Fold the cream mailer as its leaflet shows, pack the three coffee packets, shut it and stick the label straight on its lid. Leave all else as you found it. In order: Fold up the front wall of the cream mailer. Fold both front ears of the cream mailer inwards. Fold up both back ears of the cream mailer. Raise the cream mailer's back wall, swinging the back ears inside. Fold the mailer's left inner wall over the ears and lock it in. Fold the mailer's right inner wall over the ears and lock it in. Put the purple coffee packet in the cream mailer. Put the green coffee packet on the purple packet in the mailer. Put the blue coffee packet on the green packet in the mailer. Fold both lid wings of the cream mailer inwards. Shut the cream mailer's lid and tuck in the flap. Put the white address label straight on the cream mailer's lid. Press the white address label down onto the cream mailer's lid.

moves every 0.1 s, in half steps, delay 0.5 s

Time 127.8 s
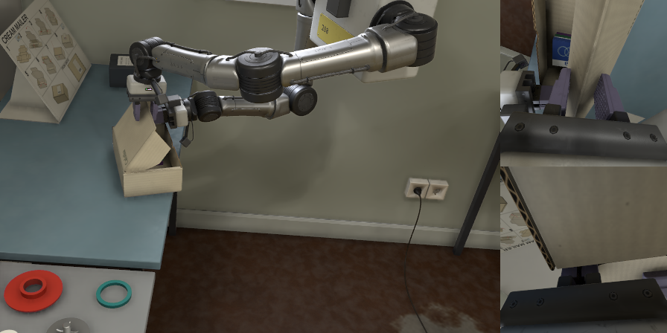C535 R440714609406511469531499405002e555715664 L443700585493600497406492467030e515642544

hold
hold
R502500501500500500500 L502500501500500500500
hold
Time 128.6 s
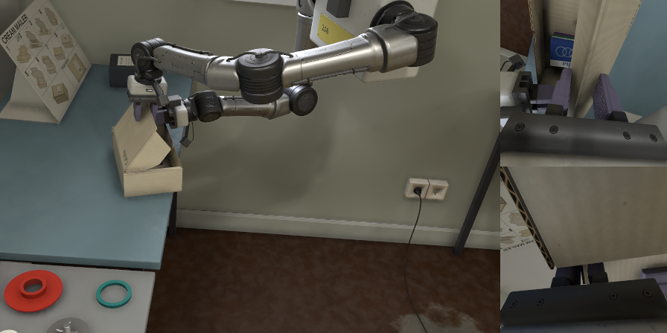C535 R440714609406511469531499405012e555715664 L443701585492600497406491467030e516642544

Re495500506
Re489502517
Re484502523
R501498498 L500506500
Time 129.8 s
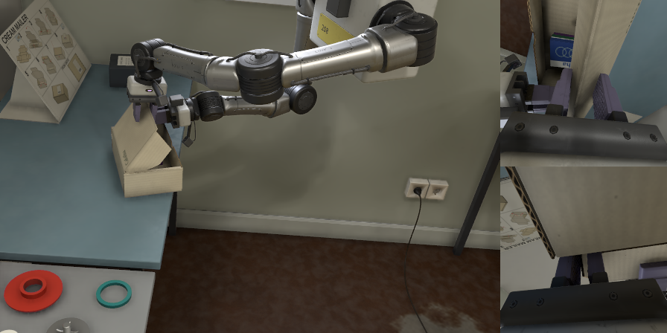C535 R444713610405510469531498405012e555716667 L443701585492600497406491467030e516642544

R496498576465510495500 L519536505488502534500
R483498586465512495500 L521540506488502534500
R479498588465512495500 L521540509488500534500
R480498586465510495500 L518540507489500533500
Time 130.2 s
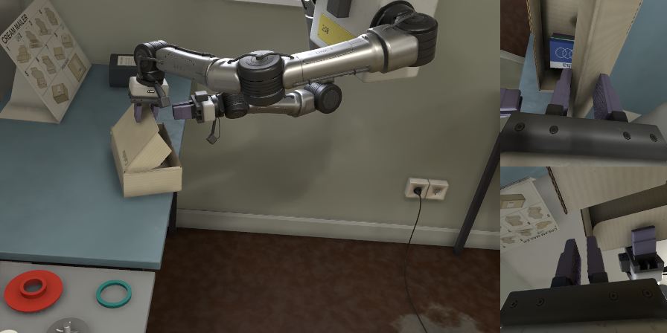C535 R460711617404509473525486404012e575714668 L444702585486599495407485467030e516643543

R480498589465510495500 L513536506491500531500e509520495
R480500586467512494500 L509524505496500512500
R480500586468512495500e490502538 L508512503504502485540
R480498586467510497500 L510506503509500469540
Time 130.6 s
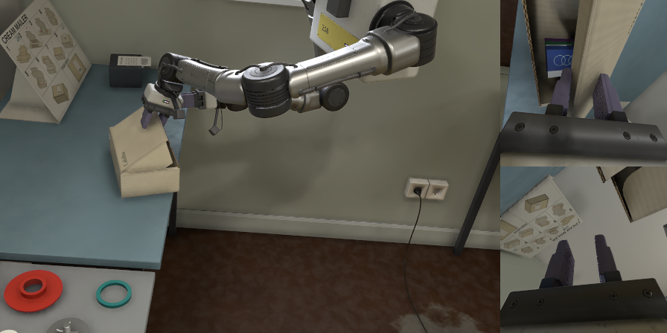C535 R459711634402507479517460410030e581713671 L447709586461591487413459471030e519646535

R480498586465510495500 L513506506511500463540
R483500586465512495500 L522508507513500462540
R484502587467512494500 L525508507514500460539
R481500587467510494500 L521504506513500462500
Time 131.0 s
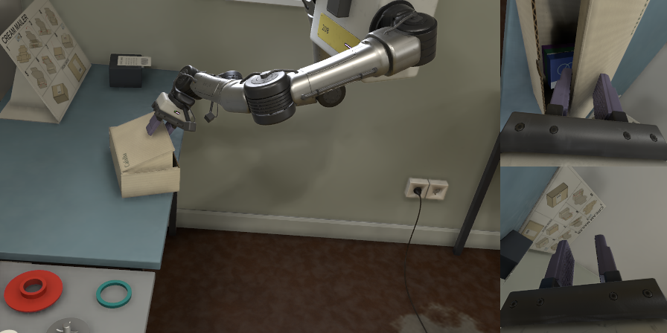C535 R455710653401506485508437422030e580713679 L450715587448584482421446473031e521650534

R480498586465510495500 L518502507511500463500
R480498586465512495500 L516508505511500467500
R481500585465512495500 L512516504508500473500
R481500585465510495500 L509524502505500484500
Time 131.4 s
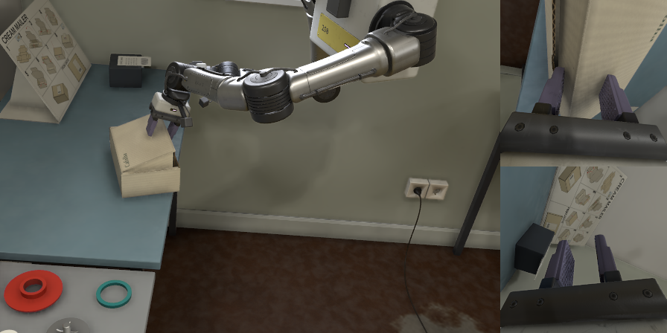C535 R451710672401506492500419441030e577713688 L453715588471595490410469470052e521649535

R483500586468510495500e482488552 L506526502
R482500583468510495500 L504524501
R484500574471510495500 L503518502
R487500558477508497500 L502514501
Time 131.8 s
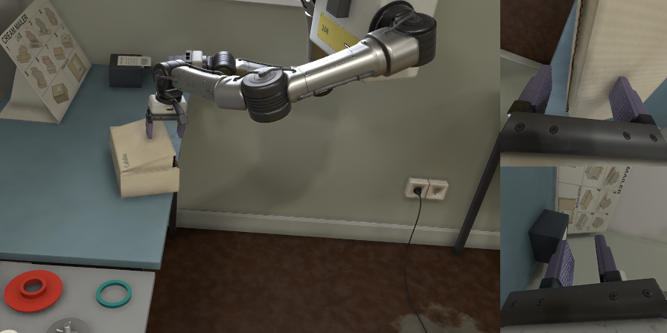C535 R446709691400508498493407464030e574712697 L457716589495600499405495468076e520651538

R492500542484506498500 L502512501e498500506
R496502525491504498500 L502510501
R500502510496502499500 L500508500
L501502498
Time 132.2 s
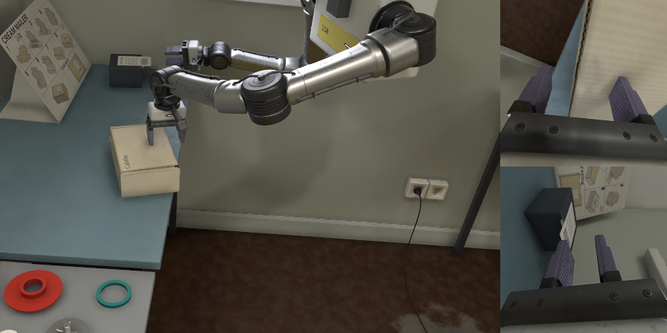C535 R442709711401513503487401492030e569709709 L458721590499600500405499468076e520654541

L501490498500500497460
L494464498499500504460
L483436496495500516460
L457432489491500524500
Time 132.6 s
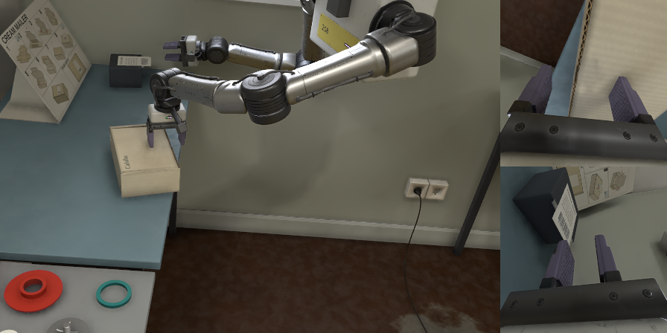C535 R440710717401514505486401500030e568708712 L458722590499600500405499468076e520654541

L427446483490500528500
L411460480490500528460
L411468480493500525460e483476535
L427478483494500521460e483482535
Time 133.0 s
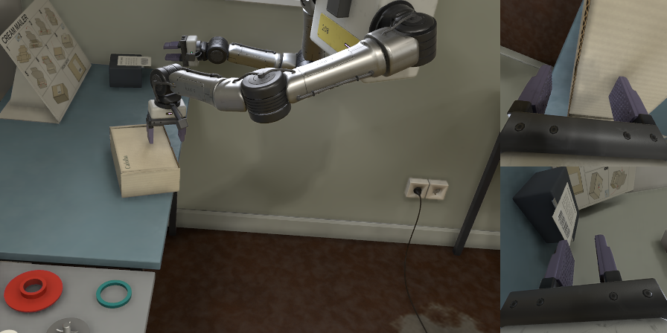C535 R441710717401514505486401501030e568708712 L457717590496600499405496468076e520652540

L448486489495500516460
L471492495497502510467
hold
L497500498500500500500
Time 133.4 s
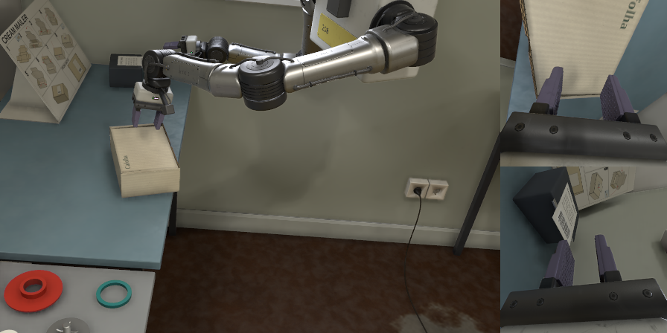C535 R441710717401514505486401501030e568708712 L441706586477597492408475469046e517645541

hold
hold
hold
hold
